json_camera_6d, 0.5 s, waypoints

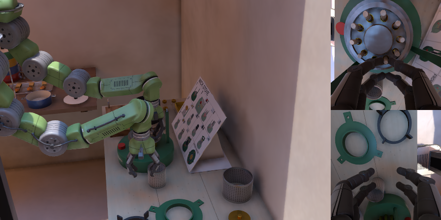R -81 225 1413, 2 88 48, -100 4 -2, 46, tips 18 -31 147, 18 31 147, -18 31 146, -18 -31 146. L -52 111 1654, 3 88 48, 92 -22 34, 8, tips 18 12 146, 18 -12 146, -18 -7 145, -18 7 145. Base. Camera 1034, -2 -88 -48
{"right": {"position": [-0.081, 0.225, 1.413], "rotation": [0.038, 0.477, -0.878, -0.999, 0.037, -0.022], "gripper": 0.046, "thumb": [0.018, -0.031, 0.147], "index": [0.018, 0.031, 0.147], "middle": [-0.018, 0.031, 0.146], "ring": [-0.018, -0.031, 0.146]}, "left": {"position": [-0.052, 0.111, 1.654], "rotation": [-0.401, -0.428, 0.810, 0.915, -0.216, 0.340], "gripper": 0.008, "thumb": [0.018, 0.012, 0.146], "index": [0.018, -0.012, 0.146], "middle": [-0.018, -0.007, 0.145], "ring": [-0.018, 0.007, 0.145]}, "base": [0.000, 0.000, 0.000]}

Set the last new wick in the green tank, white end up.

{"right": {"position": [-0.081, 0.224, 1.413], "rotation": [0.024, 0.477, -0.879, -0.999, 0.033, -0.009], "gripper": 0.046, "thumb": [0.018, -0.031, 0.147], "index": [0.018, 0.031, 0.147], "middle": [-0.018, 0.031, 0.146], "ring": [-0.018, -0.031, 0.146]}, "left": {"position": [-0.066, 0.034, 1.660], "rotation": [-0.396, -0.434, 0.809, 0.918, -0.211, 0.336], "gripper": 0.019, "thumb": [0.018, 0.017, 0.146], "index": [0.018, -0.018, 0.146], "middle": [-0.018, -0.017, 0.146], "ring": [-0.018, 0.017, 0.146]}, "base": [0.000, 0.000, 0.000]}
